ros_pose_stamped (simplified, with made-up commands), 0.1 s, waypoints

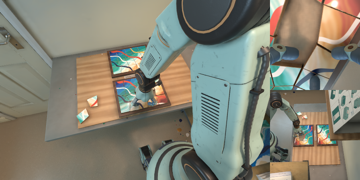R 308 83 40, 1 0 -100, -98 19 0, 56, tips 0 -35 138, 31 18 138, -31 18 138. Base. Camera 37 195 685, 47 -11 -87, -23 -97 0
pose: {position: {x: 0.3080, y: 0.0826, z: 0.0397}, orientation: {x: -0.636, y: 0.772, z: -0.001, w: 0.003}}
gripper: {position: 0.0559}
thumb: {thumb_x: 0.0000, thumb_y: -0.0355, thumb_z: 0.1375}
index: {index_x: 0.0314, index_y: 0.0179, index_z: 0.1377}
middle: {middle_x: -0.0315, middle_y: 0.0178, middle_z: 0.1377}
base: {forward: 0.0000, left: 0.0000, turn_left: 0.000}

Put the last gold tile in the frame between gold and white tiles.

pose: {position: {x: 0.3081, y: 0.0826, z: 0.0428}, orientation: {x: -0.638, y: 0.770, z: -0.004, w: 0.002}}
gripper: {position: 0.0585}
thumb: {thumb_x: 0.0000, thumb_y: -0.0355, thumb_z: 0.1374}
index: {index_x: 0.0323, index_y: 0.0187, index_z: 0.1379}
middle: {middle_x: -0.0323, middle_y: 0.0184, middle_z: 0.1379}
base: {forward: 0.0005, left: 0.0004, turn_left: 0.000}
